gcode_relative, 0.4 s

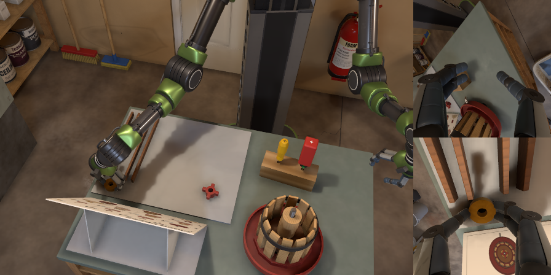R 539 -651 26, 2 3 -100, 34 94 3, 38, tips 0 -28 145, 12 27 146, -12 27 146. L 589 251 145, -37 -27 -89, 73 50 -46, 52, tips 0 35 146, 12 -34 146, -12 -34 147. Base. Camera 1263 -337 1233, -60 2 -80, 3 100 0

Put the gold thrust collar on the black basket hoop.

T1 G91 G1 X2.4 Y4.7 Z19.9 A0.0 B0.1 C0.2 S23.7
T1 M100 (middle) 0.0 -1.2 -0.2
T2 G91 G1 X0.3 Y-0.3 Z-0.1 A0.0 B0.0 C0.0 S52.0
